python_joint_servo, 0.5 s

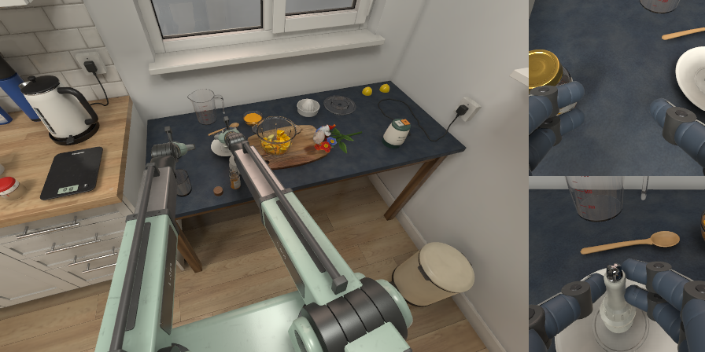R joints -7 77 228 -1 -17 91, 885 -70 101, 86 10 -50, 12 -99 0, 11, tips 0 -16 145, 12 11 146, -12 13 147. L joints -4 83 132 0 -33 90, 784 121 151, 76 -5 -64, -7 -100 0, 50, tips 0 34 145, 12 -33 146, -12 -33 146. Torso joints 626. Camera 34 -20 830, 60 -17 -78, -27 -96 0
right.servo_j([-0.120, 1.336, 0.228, -0.018, -0.292, 1.589])
right.gripper.move(0.011)
right.move_thumb(0.000, -0.016, 0.145)
right.move_index(0.012, 0.011, 0.146)
right.move_middle(-0.012, 0.013, 0.147)
left.servo_j([-0.067, 1.450, 0.132, 0.000, -0.577, 1.571])
left.gripper.move(0.050)
left.move_thumb(0.000, 0.034, 0.145)
left.move_index(0.012, -0.033, 0.146)
left.move_middle(-0.012, -0.033, 0.146)
torso.move(0.626)

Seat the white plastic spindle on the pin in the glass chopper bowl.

right.gripper.move(0.000)
right.move_thumb(0.000, -0.003, 0.140)
right.move_index(0.012, 0.003, 0.143)
right.move_middle(-0.012, 0.002, 0.143)
left.move_index(0.012, -0.032, 0.147)
